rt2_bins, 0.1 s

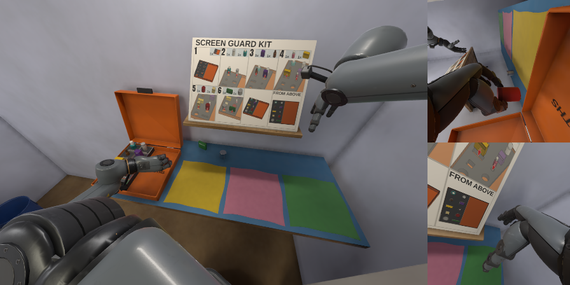R 629 5 377, 0 0 -100, 100 0 0, 96, tips 17 -13 122, 29 106 123, 6 107 125, -18 107 121. L 353 491 113, 84 25 -49, -37 91 -17, 17, tips 17 -22 124, 25 -67 125, 6 -44 63, -14 -42 56. Base. Head 35 42. Camera 119 48 629, 61 43 -67, 57 -82 0

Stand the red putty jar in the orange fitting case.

0 128 128 128 128 128 128 0 128 128 128 128 128 128 128 128 128 128 128 128 119 138 129 127 129 125 251 128 128 128 128 128 128 128 128 128 128 128 128 128 128 128 128 128
